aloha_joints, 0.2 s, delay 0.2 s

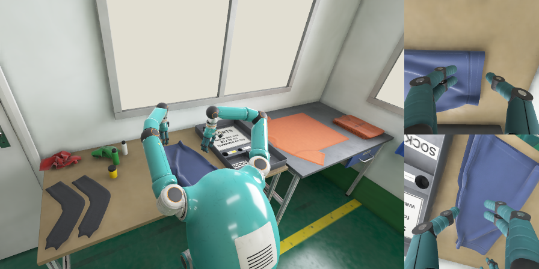R joints 141 70 -72 118 120 -98 -36, 404 -126 961, -1 0 -100, -47 88 1, 45, tips 0 -31 146, 12 31 147, -12 30 147. L joints 143 33 -109 43 -55 88 33, 663 64 893, 0 0 -100, 100 -4 0, 53, tips 0 35 146, 12 -35 147, -12 -35 147. Torso joints 301. Base. Camera -443 450 1727, 71 -44 -55, -48 -88 8
[2.500, 0.577, -1.897, 0.756, -0.953, 1.543, 0.571, 0.42, 0.000, 0.035, 0.146, 0.012, -0.035, 0.147, -0.012, -0.035, 0.147, 2.454, 1.229, -1.260, 2.053, 2.097, -1.714, -0.630, 0.36, 0.000, -0.031, 0.146, 0.012, 0.031, 0.147, -0.012, 0.030, 0.147, 0.301, 0.000, 0.000, 0.000]

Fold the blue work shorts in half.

[2.487, 0.570, -1.902, 0.722, -0.956, 1.551, 0.559, 0.42, 0.000, 0.036, 0.146, 0.012, -0.034, 0.147, -0.012, -0.035, 0.146, 2.404, 1.087, -1.288, 1.777, 1.979, -1.746, -1.047, 0.38, 0.000, -0.033, 0.146, 0.012, 0.033, 0.147, -0.012, 0.032, 0.147, 0.300, 0.000, 0.000, 0.000]
